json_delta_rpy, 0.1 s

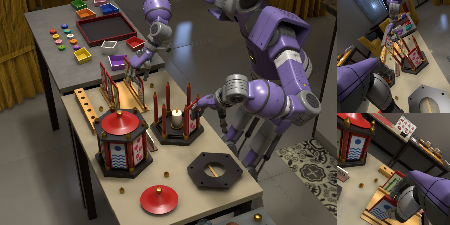R 487 -137 106, 0 0 -100, 100 2 0, 22, tips 15 29 125, 24 65 125, 7 66 125, -10 40 66. L 415 364 223, 0 0 -100, -36 93 0, 96, tips 15 12 123, 21 -106 124, 4 -106 125, -13 -107 122. Base. Camera 1036 1502 1270, -30 -73 -61, -92 39 -2

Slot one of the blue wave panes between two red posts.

{"right": {"grip": 0.10, "thumb": {"thumb_x": 0.1, "thumb_y": 1.6, "thumb_z": -0.5}, "middle": {"middle_x": -0.3, "middle_y": -1.4, "middle_z": -1.3}}}
